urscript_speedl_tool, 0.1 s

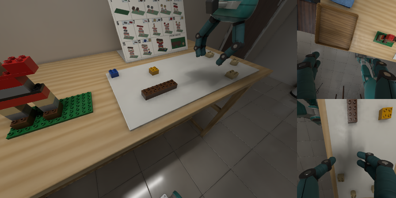R 195 128 316, -1 100 1, -47 -1 88, 52, tips 0 -35 146, 12 34 146, -12 34 147. L -522 -125 -72, 0 100 0, 78 0 63, 126, tips 0 75 145, 12 -74 147, -12 -74 147. Base. Head -39 46. Camera 999, 0 72 70, 100 0 0

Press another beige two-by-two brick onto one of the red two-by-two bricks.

speedl(in_tool([-0.234, -0.051, 0.038, 0.04, -0.05, -0.09]), a=5) # right
rq_move(151) # right
set_thumb([0.000, 0.000, 0.000]) # right
set_index([0.000, 0.000, 0.000]) # right
set_middle([0.000, 0.000, 0.000]) # right
speedl(in_tool([0.000, 0.000, 0.000, 0.00, 0.00, 0.00]), a=5) # left
rq_move(0) # left
set_thumb([0.000, 0.000, 0.000]) # left
set_index([0.000, 0.000, 0.000]) # left
set_middle([0.000, 0.000, 0.000]) # left
set_base([0.000, 0.000, 0.00])
set_head([0.00, 0.00])
